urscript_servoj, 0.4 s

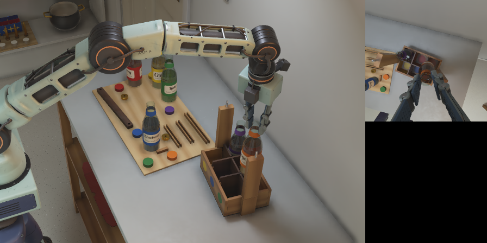R joints 14 51 -4 47 9 78 -48, 685 -159 302, 10 7 -99, 50 -87 -1, 27. Torso joints 437. Base. Camera 35 -1055 1309, 32 66 -68, 91 -41 3
servoj([0.2518, 0.8834, -0.0644, 0.8253, 0.1515, 1.3597, -0.8418])
rq_move(204)
set_torso([0.437])
set_base([0.000, 0.000, 0.0000])

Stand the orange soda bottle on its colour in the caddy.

servoj([0.2733, 0.9531, -0.0632, 0.7117, 0.1494, 1.4002, -0.8606])
rq_move(254)
set_base([0.000, 0.000, 0.0001])
